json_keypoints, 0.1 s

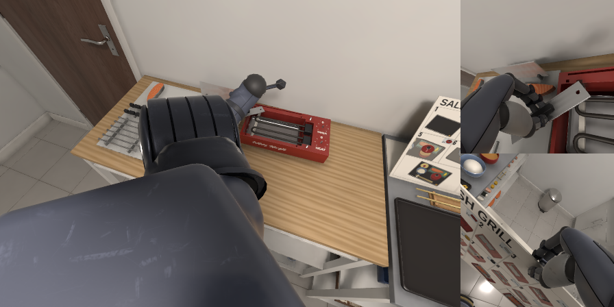R 417 -375 384, -16 14 -98, 73 -65 -21, 0, tips 15 39 124, 22 54 125, 4 50 126, -14 48 121, -27 50 109. L 307 631 102, 0 -1 -100, -1 -100 1, 7, tips 15 -36 124, 24 -58 126, 6 -58 126, -10 -43 56, -22 -42 51. Base. Head 73 56. Camera 72 68 695, 17 53 -83, 95 -30 0
{"right": {"points": [435.6, -391.0, 501.6, 409.6, -368.2, 386.3, 424.1, -381.3, 382.1], "thumb": [15.3, 38.9, 124.4], "index": [21.7, 53.7, 124.9], "middle": [4.1, 50.2, 126.1], "ring": [-13.7, 47.5, 121.5], "little": [-27.5, 49.6, 108.7]}, "left": {"points": [307.2, 631.6, 222.2, 306.8, 617.2, 102.3, 307.1, 644.2, 102.1], "thumb": [15.0, -35.6, 124.2], "index": [23.7, -57.7, 125.5], "middle": [5.8, -57.6, 125.6], "ring": [-9.9, -42.5, 55.8], "little": [-21.7, -41.8, 50.9]}, "base": [0.0, 0.0, 0.000], "head": [1.266, 0.978]}

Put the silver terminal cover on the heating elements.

{"right": {"points": [435.3, -391.5, 502.4, 409.2, -368.6, 387.1, 423.7, -381.6, 382.9], "thumb": [14.5, 53.9, 118.7], "index": [20.2, 45.9, 122.1], "middle": [4.8, 44.5, 123.3], "ring": [-12.9, 46.3, 120.9], "little": [-27.5, 49.5, 108.6]}, "left": {"points": [348.8, 623.9, 224.3, 350.2, 614.1, 104.3, 347.3, 633.9, 104.3], "thumb": [16.8, -50.5, 119.0], "index": [22.2, -49.5, 122.7], "middle": [5.9, -50.7, 122.1], "ring": [-10.0, -42.4, 55.8], "little": [-21.3, -41.8, 50.9]}, "base": [0.0, 0.1, 0.000], "head": [1.265, 0.978]}
